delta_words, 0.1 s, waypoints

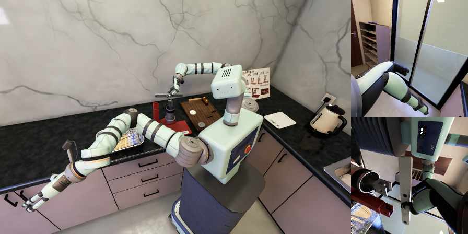R -21 580 911, -74 62 -27, 34 0 -94, 4, tips 14 30 104, 19 46 106, 5 46 106. L -393 522 250, -80 57 18, 22 0 97, 81, tips 13 10 103, 18 -89 104, 3 -90 105. Base. Camera 918, 3 64 77, 100 -5 0

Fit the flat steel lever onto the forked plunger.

R down 15 tipnear 2 ccw 3 tipright 1 close 4t502529485i497478489m500489494 L right 0 tipaway 0 B500500500
